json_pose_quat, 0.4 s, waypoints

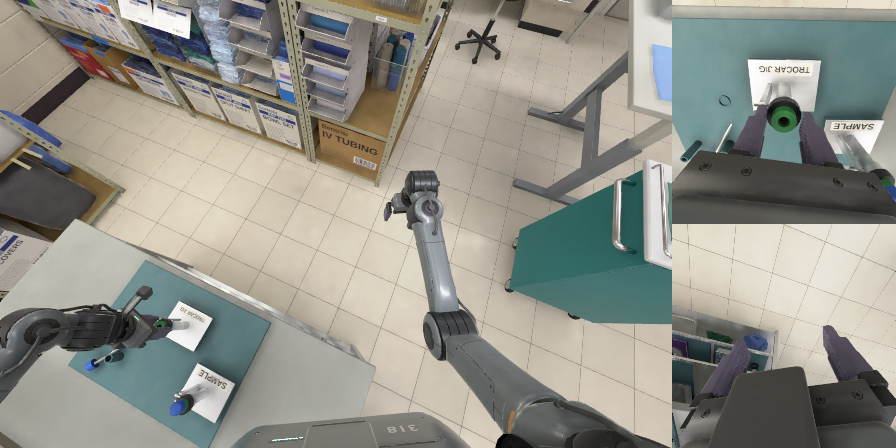R 529 -252 142, 0 0 -100, 0 -100 0, 94. L 232 495 167, 0 0 -100, -62 -79 0, 42. Base. Camera 216 -4 910, 36 -3 -93, -7 -100 0
{"right": {"position": [0.529, -0.252, 0.142], "rotation": [0.000, -1.000, 0.000, 0.000], "gripper": 0.094}, "left": {"position": [0.232, 0.495, 0.167], "rotation": [0.001, -0.945, 0.326, 0.002], "gripper": 0.042}, "base": [0.000, 0.000, 0.000]}

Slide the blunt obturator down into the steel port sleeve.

{"left": {"position": [0.233, 0.451, 0.214]}}
